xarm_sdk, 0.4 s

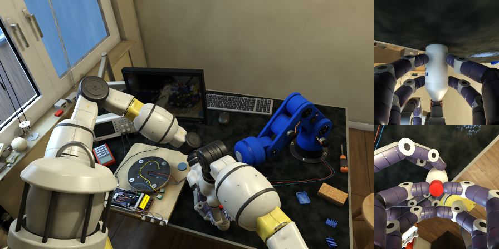R 559 203 128, 0 1 -100, -12 -99 -1, 20, tips 29 -22 211, 29 23 210, -29 9 210, -29 -10 209. L 588 210 65, -9 -87 -49, 99 -10 0, 34, tips 30 30 233, 29 -30 233, -29 -35 234, -29 36 233. Camera 223 -358 1202, 31 67 -67, 86 -49 -10
right.set_servo_cartesian([558.9, 202.5, 128.4, -179.6, -0.2, -6.8])
right.set_gripper_position(84)
right.move_thumb(29.0, -22.5, 210.5)
right.move_index(29.5, 23.0, 209.8)
right.move_middle(-29.5, 9.0, 209.7)
right.move_ring(-29.5, -9.5, 209.3)
left.set_servo_cartesian([588.0, 209.7, 65.4, 179.7, 60.9, 83.7])
left.set_gripper_position(145)
left.move_thumb(29.7, 30.4, 233.1)
left.move_index(29.5, -29.6, 233.0)
left.move_middle(-29.5, -35.0, 233.9)
left.move_ring(-29.5, 36.1, 233.5)

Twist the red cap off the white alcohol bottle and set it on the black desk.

right.set_servo_cartesian([563.9, 183.8, 127.9, -180.1, -0.2, 31.1])
right.set_gripper_position(22)
right.move_thumb(29.1, -4.6, 200.1)
right.move_index(29.5, -3.6, 195.5)
right.move_middle(-29.5, -16.1, 193.0)
right.move_ring(-29.5, 16.1, 193.6)
left.set_servo_cartesian([587.5, 209.4, 62.4, 179.9, 61.1, 83.8])
left.set_gripper_position(84)
left.move_thumb(29.5, 4.2, 222.6)
left.move_index(29.5, 7.1, 216.9)
left.move_middle(-29.5, 6.2, 217.7)
left.move_ring(-29.5, -4.7, 217.6)
